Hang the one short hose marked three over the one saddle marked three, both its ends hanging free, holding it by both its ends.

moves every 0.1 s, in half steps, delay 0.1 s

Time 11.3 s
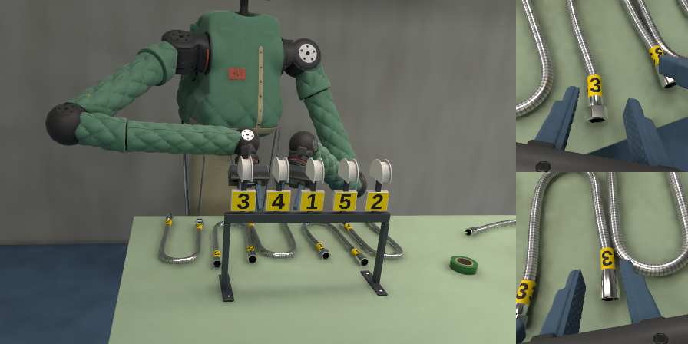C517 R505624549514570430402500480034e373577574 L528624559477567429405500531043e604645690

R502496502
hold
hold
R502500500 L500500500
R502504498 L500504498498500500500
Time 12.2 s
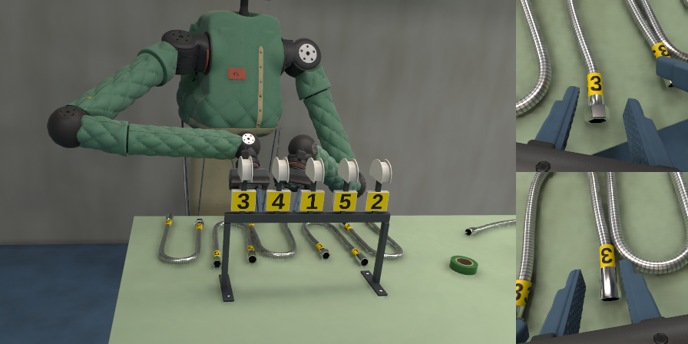C517 R505627548514570430402500480034e373578574 L528627558477566429405500532043e604646691

R500506500 L500506500
R500506502 L502508502
R500508502e506496496 L502508502
R502508502e508490492 L500508502
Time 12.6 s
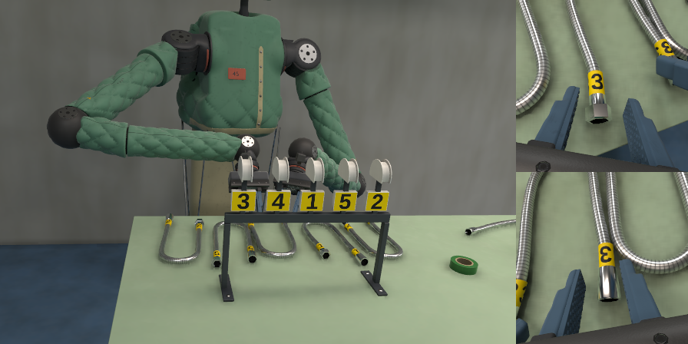C517 R505629548514570430402500480034e373578574 L528629558476566429405501532043e604646692

R502506502e506490492 L500508502
R502506502e506490492 L502506502
R500506502e506488492 L502506502
R500508502e508488492 L500506502
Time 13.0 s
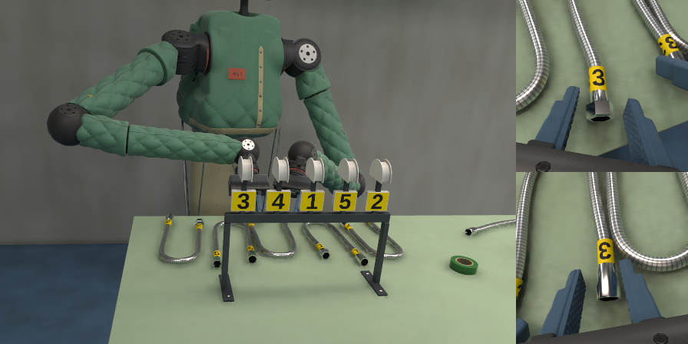C517 R505631548514570430402500480034e373576573 L528631558476566429405501532043e604646694

R500508502e508488492 L500508502
R502506502e506490492 L500506502
R502506504e511488491 L502506504
R502496502e504504500 L502498502
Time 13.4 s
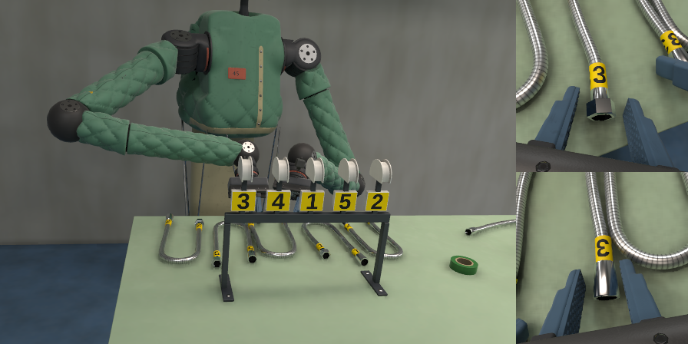C517 R505632548514569429402500480034e374572571 L528632558476565428405500532043e603647694

hold
hold
L500496504
hold
hold
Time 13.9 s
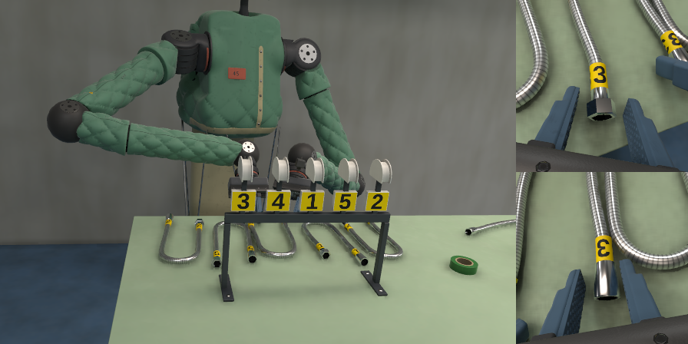C517 R505632548514570430402500480034e374574572 L528632558476566429405500532043e603646694

R498496504500500500493 L502496502500500500484
R496496502500500500466 L502496502500500500460
L500496502500500500460
R500496502 L500496502500500500467
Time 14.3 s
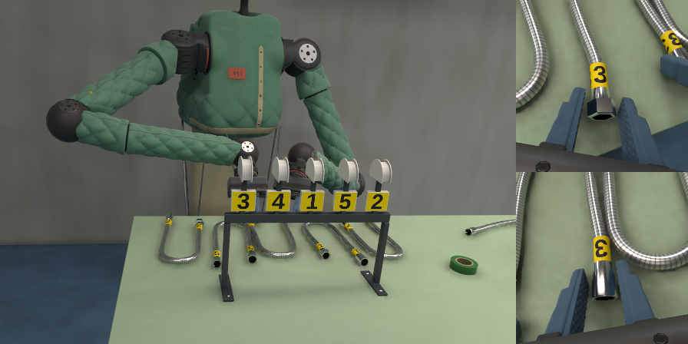C517 R504632548514570430402500480020e373573572 L528632558476566429405500532026e603646694

hold
hold
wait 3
R498480498500496504500 L504482498
R496460494498490506500 L508464494
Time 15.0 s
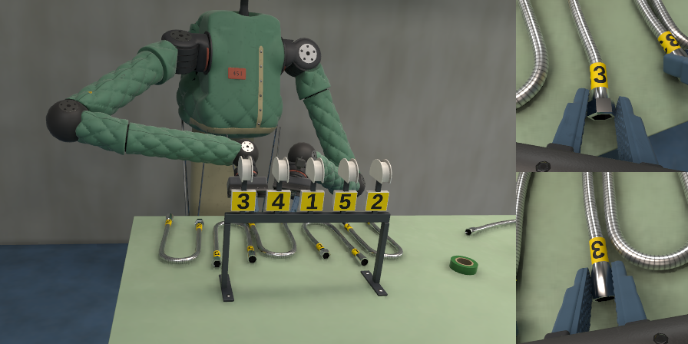C517 R504631548514570430402499479020e373572572 L528631558476566429405500532026e604646693

R495442490496484508500 L512448493
R491430485495480512500e480446493 L517438491
R489414481495476514500e476432493 L519426487
R489402479495474516500e472432497 L521418485
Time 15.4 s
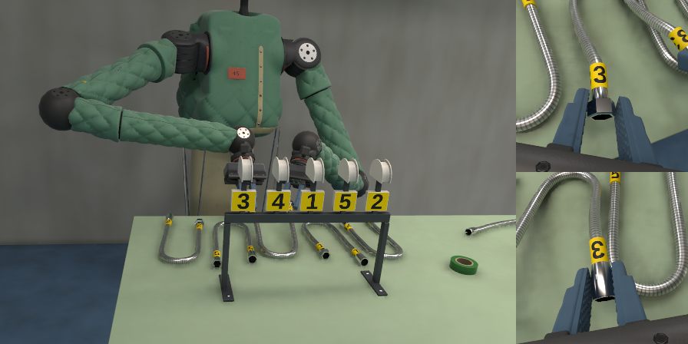C517 R502616544519569430407490465020e368561571 L531618555476566429405500532026e606642686

R485402473493474516500e472430500 L515420487
R486402469493474514500 L509424486498498500500
R484404465493476514500 L503432488
R482402461493478514500 L499434488
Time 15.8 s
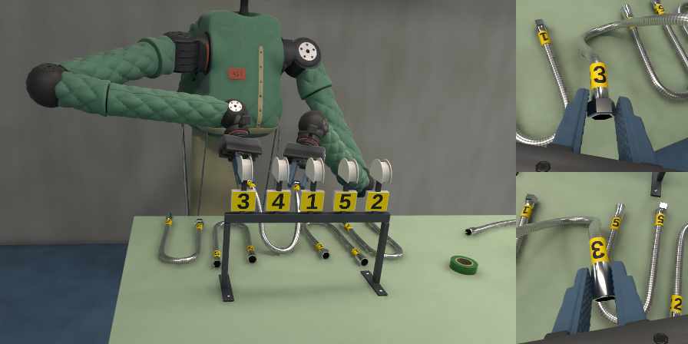C517 R499596537525568431417478449020e360546572 L533602552477565428405501531026e607637675

R484406459493478512500e473440511 L493438488
R484408457493478512500 L489444489
R482406455493478512500 L487444489
R482408455493480512500 L486448491
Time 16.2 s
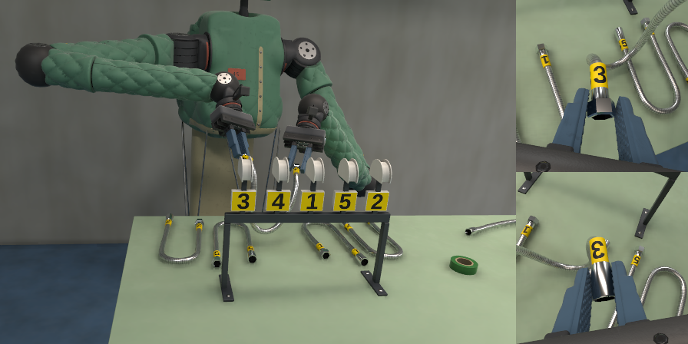C517 R495576527530567433429469437020e353534575 L531590549477565428405501531026e606633664

R480410453491480512500e479458513 L484450491
R480410453491480510500 L482450491
R480410453491480510500 L480452491e476482455
R481412451491480512500e489464509 L478454491
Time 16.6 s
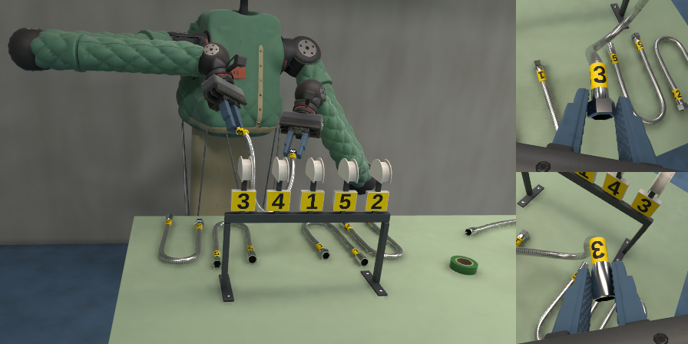C517 R490557516535566434442459429020e348525579 L527580546477565428405501531026e602628655

R483412451491480510500 L478456491500498502500
R483412451493482510500 L476456491
R481414447491482510500 L476458493
R483416445491480510500 L474458491
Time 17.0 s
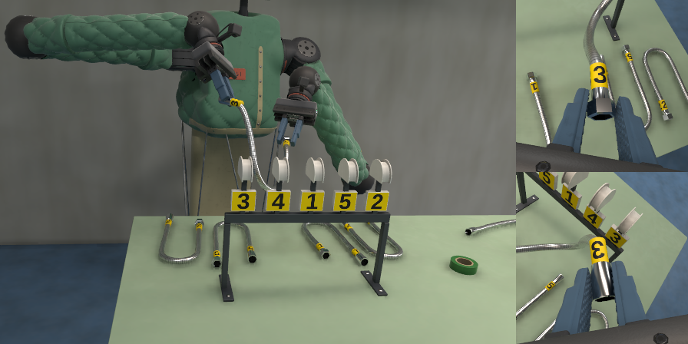C517 R486539504539566436457451424020e346518581 L522571543477565428405500530026e598624646

R483416443489480511500e508474496 L475460489e498462458
R483420441489480511500 L475462487e516448459
R485420437489478511500 L473464487e504456460
R487428435489476511500 L471468484e486470463
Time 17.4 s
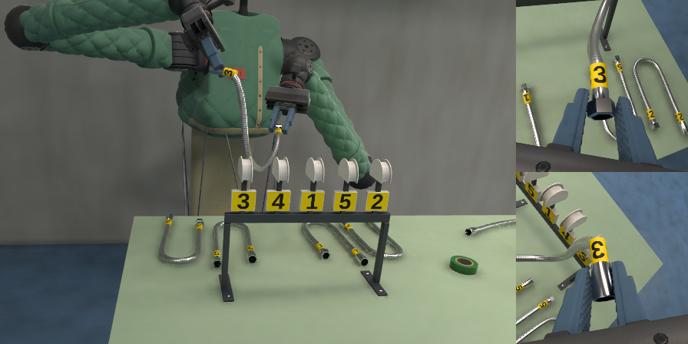C517 R482522490544565438474443422020e348512581 L516564540477565428405500530026e598614637

R488434427487476511500 L467474482e492464464
R490438421485474511500 L465478478e504454464
R496452418485474513500 L467488476e496466470
R501464410483472513500 L465496472498498500500
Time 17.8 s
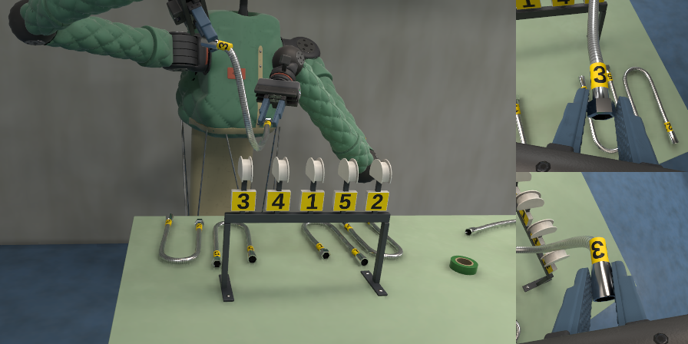C517 R480510473550564441495434425020e354508577 L508560534477566428405500530026e597606630

R507482406483472513500 L464508468
R509500404483472513500 L460518466
R513508409483474513500 L464524468
R512512419485476511500 L468522470500500502500
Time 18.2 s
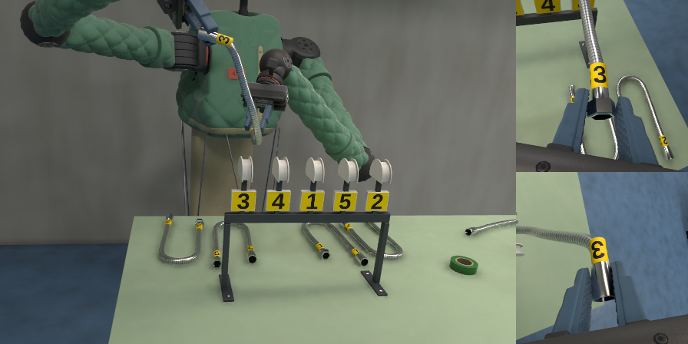C517 R482510451556562445517427434020e366510569 L500564526478565427404500529026e591606626

R514510431487480509500 L471520476
R511508445490484507500 L477516481
R508504460490488505500 L483508487
R505502476494492502500 L488504493
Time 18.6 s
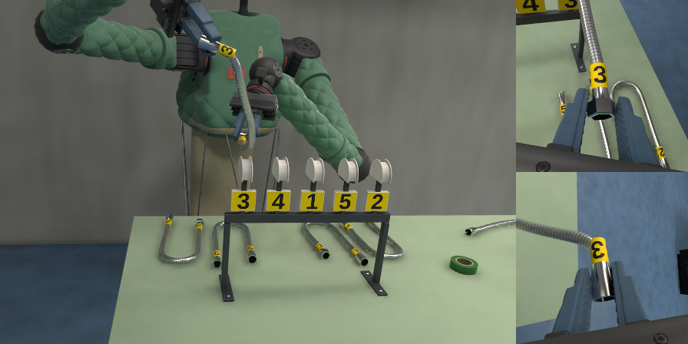C517 R484512438560562448530424443020e376512564 L494568521478565428404500529026e586606624

R503498490
R502496500498500500500 L500498502
hold
hold
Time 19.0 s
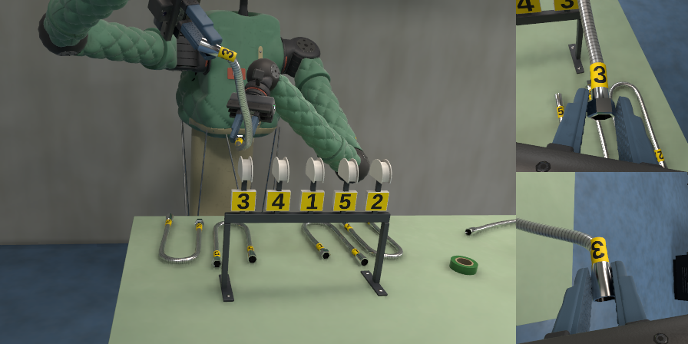C517 R484513436560561448530423444020e377513563 L493569520478565427404500529026e586606624

hold
hold
R502494504
R502492504
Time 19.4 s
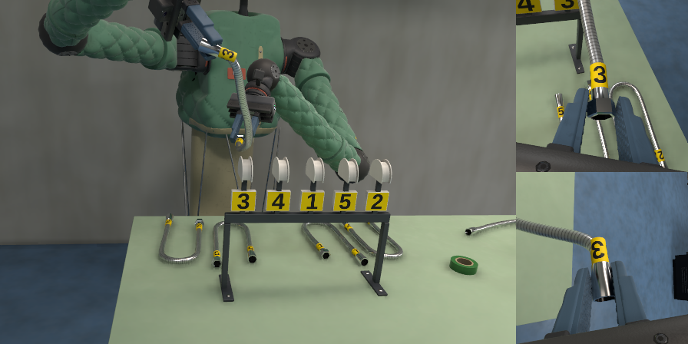C517 R484513436560561449530423444020e377513563 L494569520478565427404500529026e586606624

R502492504500500502500
hold
R502494504500500500500
hold
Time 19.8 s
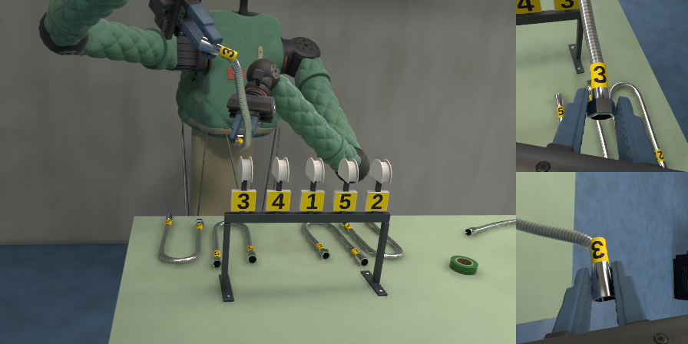C517 R484512436560561449531423444020e378513563 L493569520478565427404500529026e586606624

hold
R502504504 L494504502500498500500
R502512504 L488512499
R502518502 L488520499
R502520504500498498500 L490522501e508494498
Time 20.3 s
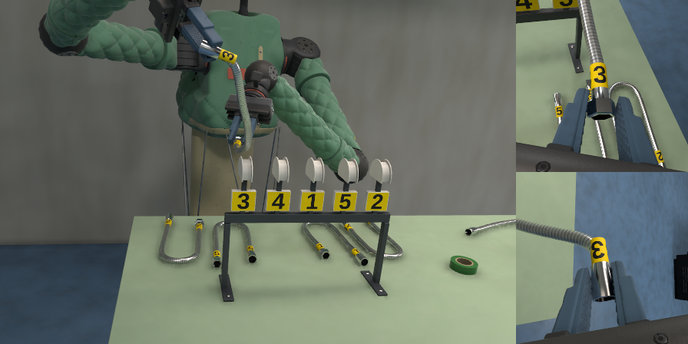C517 R484515436560561449531423444020e377514563 L492571520478565427404500528026e584607624

R504522504 L496524502e524484497
R502524504 L502522502e520492501
R502524504e515514491 L502522502500500500500
R498524500 L502520500
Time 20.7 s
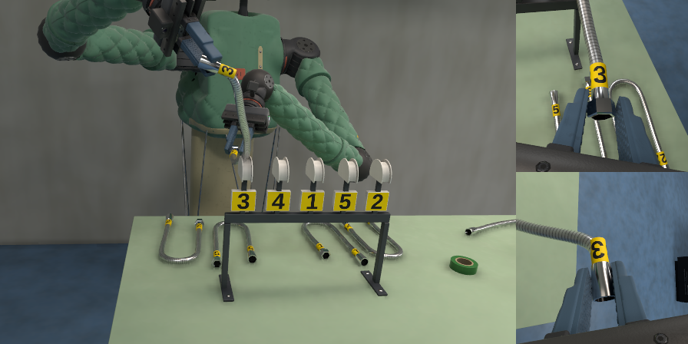C517 R484521436561561449531423444020e376517563 L491577520478565427404500528026e589606625

R494524498 L502516498
R492530498 L504514496
R492532494 L506514492500502500500
R490536491 L506516492
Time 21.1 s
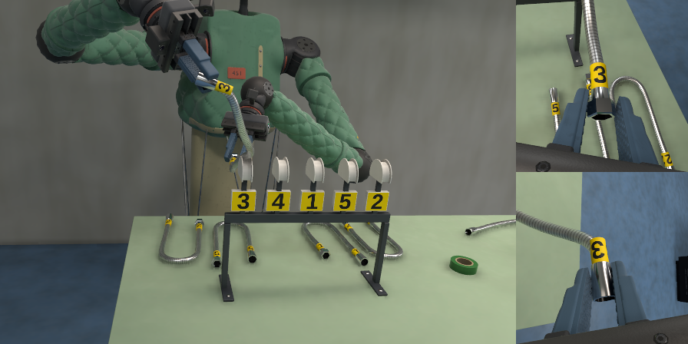C517 R483528435561561449531423444020e375520563 L491581518479565427404500528026e589607627

R489544489 L507518490
R487554489 L507520486
R489558489 L505522482498502500500
R489564489 L501522480
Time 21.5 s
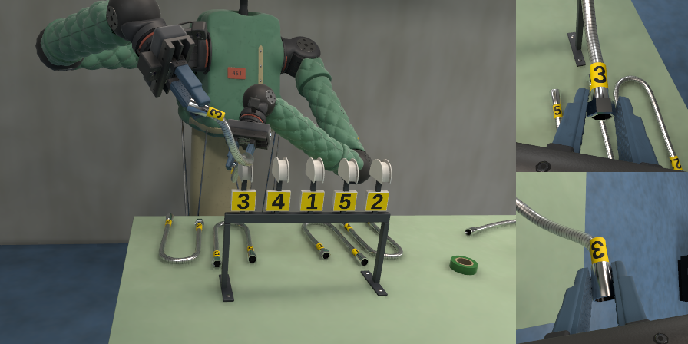C517 R480539431561561449531423444020e375526563 L492586515478565428404500529026e590608628

R494566492 L497522478500502500500
R498566496 L491518474
R502568498e523536491 L490516471
R502566498e525532489 L488514471
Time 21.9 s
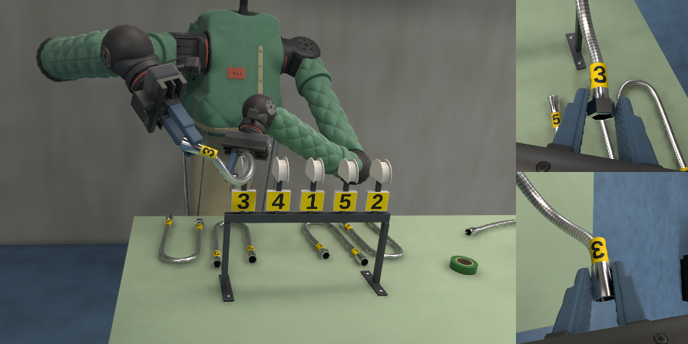C517 R479555429561561449531423444020e375532563 L491592509477565428405500530026e587609627

R502566504500502500500 L492514472498502500500
R503564512500506500500 L499512474
R503562522498510498500 L513510479500502502500
R504558530498512496500 L521508483500502502500
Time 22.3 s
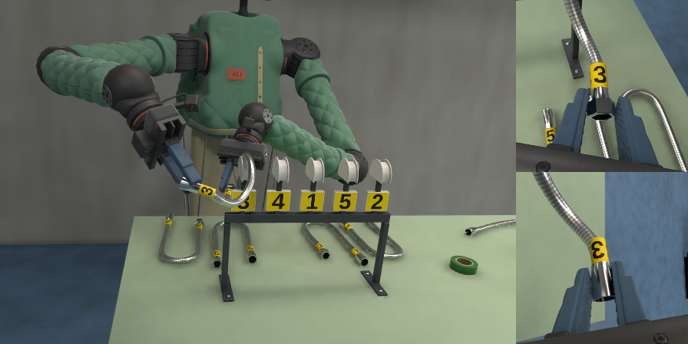C517 R479570430560561448529423443020e373537564 L490596502476565428405500532026e585608625

R504558536500514496500 L527506483498502500500
R504556538500514496500 L529506486498502500500
R504556538500514496500 L531506486498502500500
R504556538500514496500 L531508486498502500500
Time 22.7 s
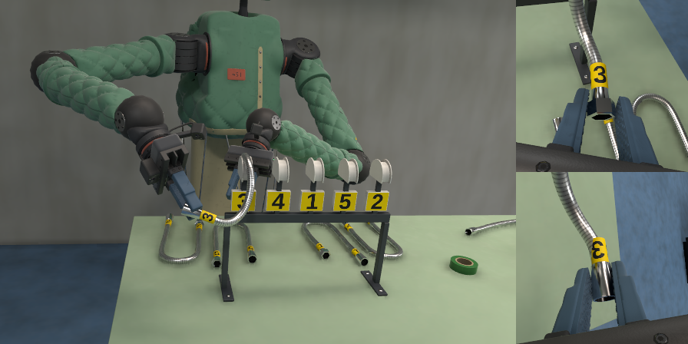C517 R480584437556559441520422441020e367540567 L496598498475565428406500533026e589608626

R502550534500514496500 L527504485
R502542530500512498500 L523502489500502502500
R505528524500508498500 L516500493
R503520518498506498500 L514500495
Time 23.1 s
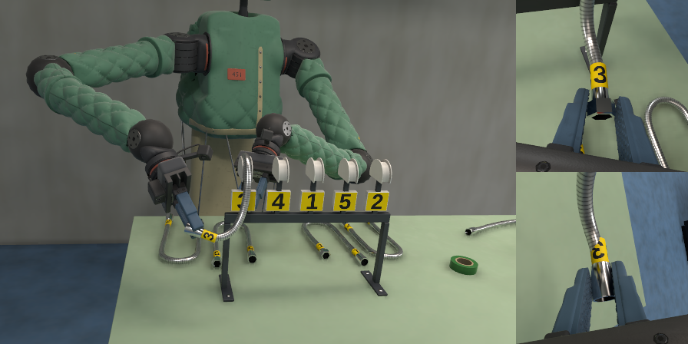C517 R480595443551558436512422439020e364544570 L501600495474564428406500534026e591607627

R501508510 L508498498498500500500
hold
hold
hold
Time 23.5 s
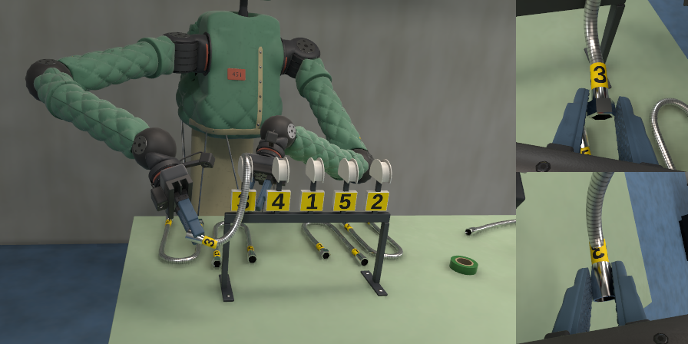C517 R480597444551557435510421439020e363546570 L502600494473564428406500535026e592607627

hold
hold
R502496504500500500536 L500496504500500500530
hold
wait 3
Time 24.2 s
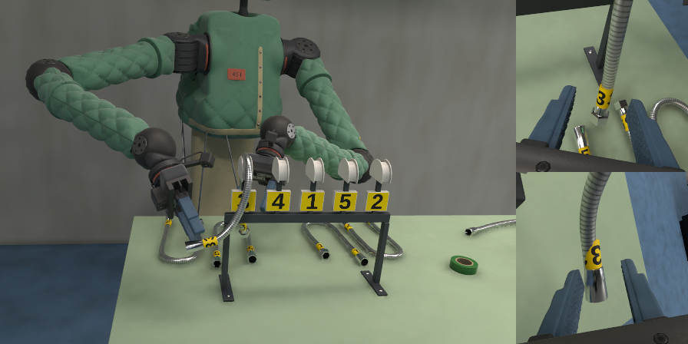C517 R480597444551557435510421439055e363546570 L502600494473564428406500535056e592607627

hold
hold
hold
hold
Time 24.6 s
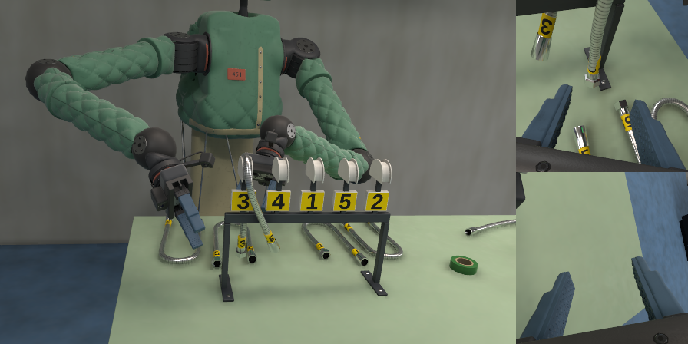C517 R480597444551557435510421439056e363546570 L502600494473564428406500535056e592607627

hold
R492494508502502500500 L503494510
R475488515502504498500e494496504 L508492528
R459478526504504492500e473494517 L516484547
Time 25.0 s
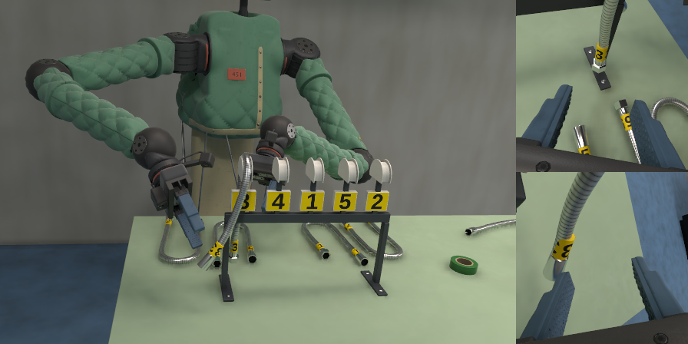C517 R478597445550557435510422439056e361545571 L502600496473564428406500535056e593608628

R446468539509506486500e459494526 L521474561
R443462551515508481500e448496535 L525466565
R451456557517510475500e448494537 L529462562
R459456560519510473500e452490535 L529462556
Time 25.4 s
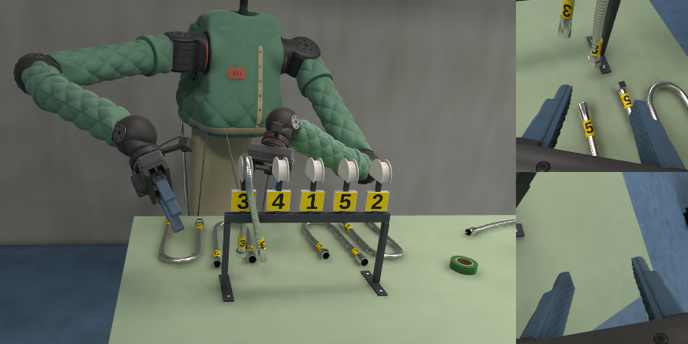C517 R467590454553556437497427432056e347542580 L507594508474563427406500534056e601609634

R465454560522508471500 L527462550
R469454558522508471500 L525460547
R469456558521508473500 L526460545
R471460555521506477500 L524464543
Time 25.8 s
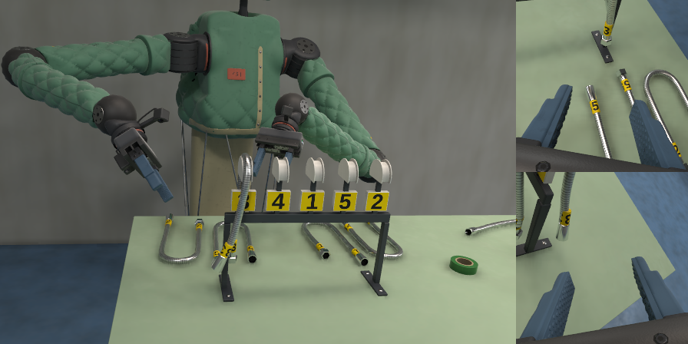C517 R458581466561554441477441423056e335539591 L513586519473564427406500535056e608609638

R475464547519504481500 L520470537
R482470537515504483500 L514474531
R489480527511502489500 L511482521
R493486516506502494500 L507488512
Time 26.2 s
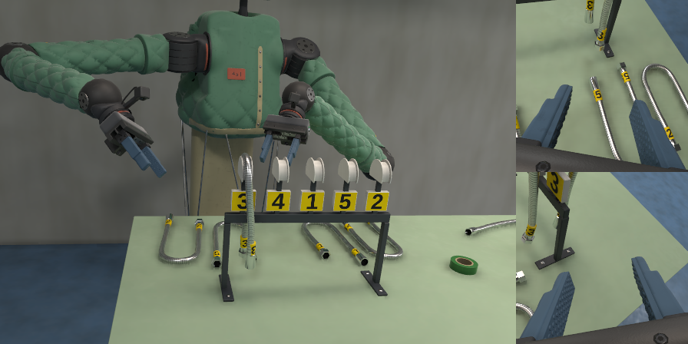C517 R453575475566552446467455417056e329538597 L516581526473564428406500535056e612608640

hold
R504494506 L502496504
hold
hold
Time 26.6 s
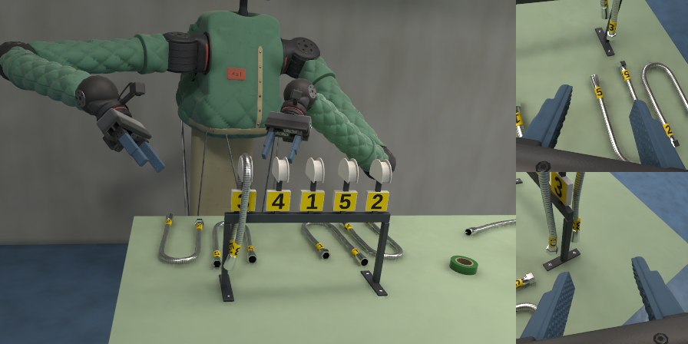C517 R452574476566552446466457416056e329538598 L517580527473564428406500535056e613607640

hold
hold
R502496502
hold
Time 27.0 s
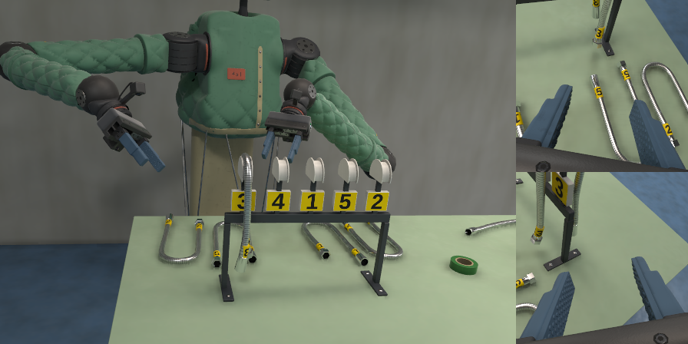C517 R452573476566552446466457416056e329538598 L517580527473564428406500535056e613607640

hold
hold
hold
hold
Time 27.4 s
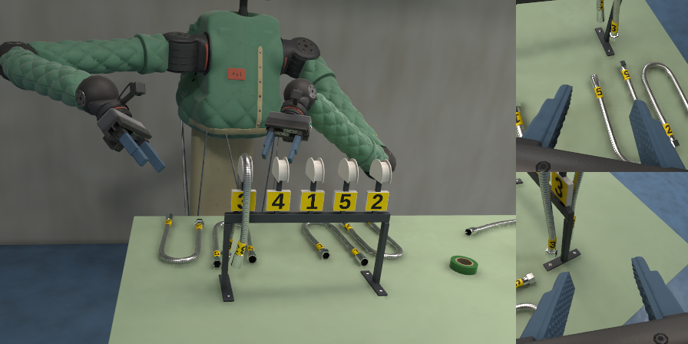C517 R452574476566552446466457416056e329538598 L517580527473564428406500535056e613607640

hold
hold
hold
hold
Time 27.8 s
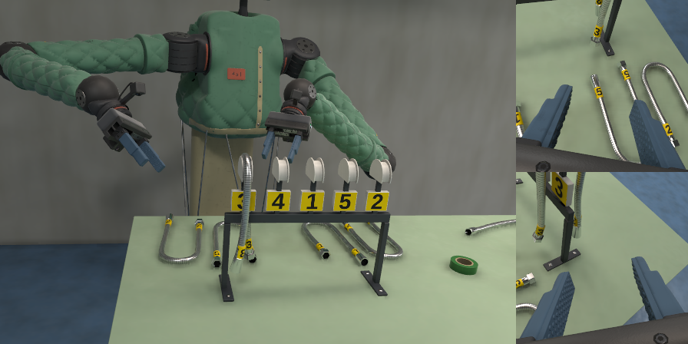C517 R452574476566552446466457416056e329538598 L517580527473564428406500535056e613607640

hold
hold
hold
hold
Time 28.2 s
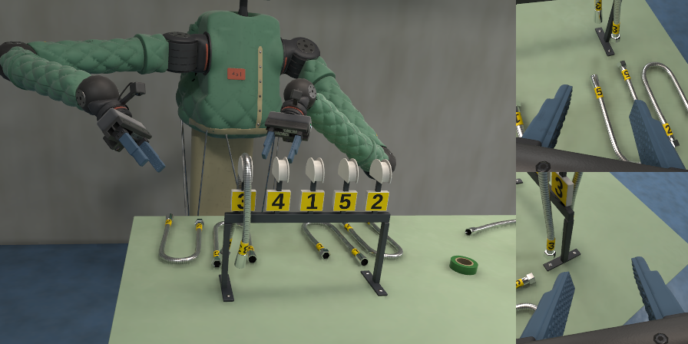C517 R452574476566552446466457416056e329538598 L517580527473564428406500535056e613607640

hold
hold
hold
hold
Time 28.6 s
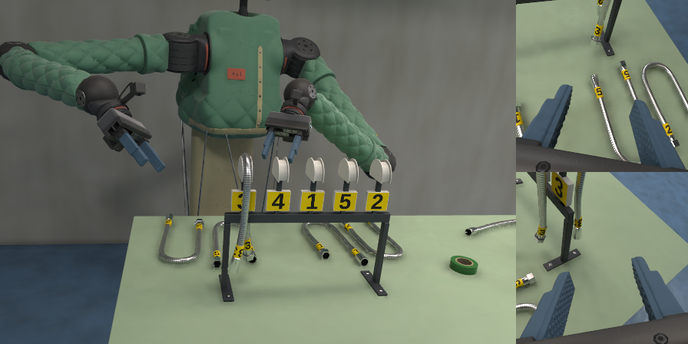C517 R452574476566552446466457416056e329538598 L517580527473564428406500535056e613607640

hold
hold
hold
hold
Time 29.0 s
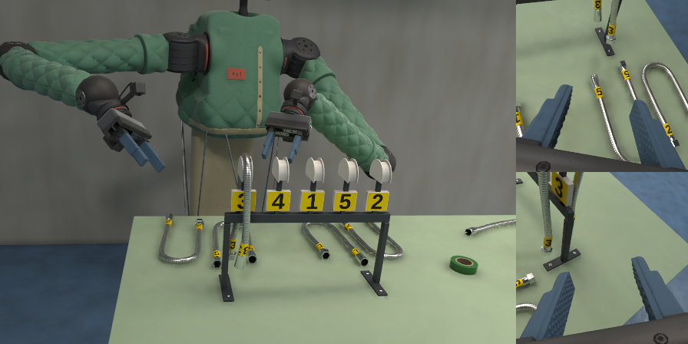C517 R452574476566552446466457416056e329538598 L517580527473564428406500535056e613607640

hold
hold
hold
hold
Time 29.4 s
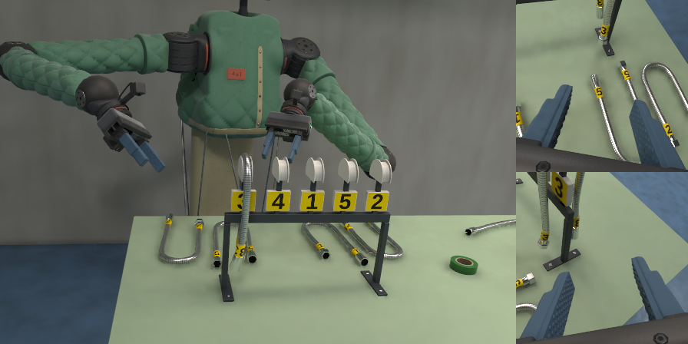C517 R452574476566552446466457416056e329538598 L517580527473564428406500535056e613607640

hold
hold
hold
hold
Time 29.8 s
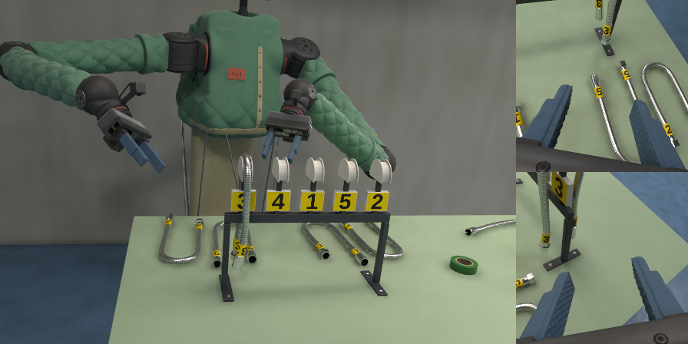C517 R452574476566552446466457416056e329538598 L517580527473564428406500535056e613607640

hold
hold
hold
hold
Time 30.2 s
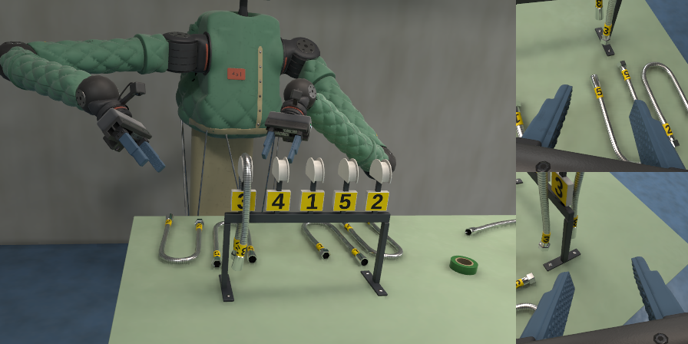C517 R452574476566552446466457416056e329538598 L517580527473564428406500535056e613607640

hold
hold
hold
hold
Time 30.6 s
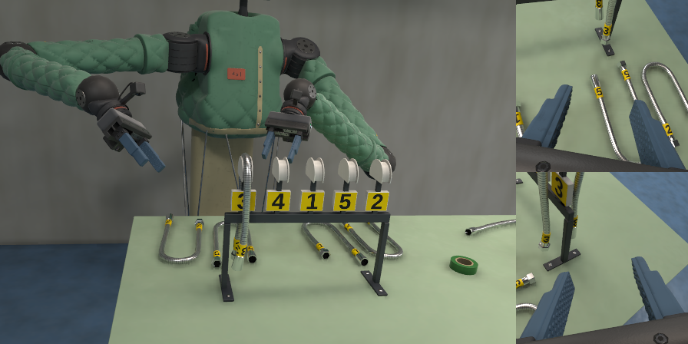C517 R452574476566552446466457416056e329538598 L517580527473564428406500535056e613607640

done
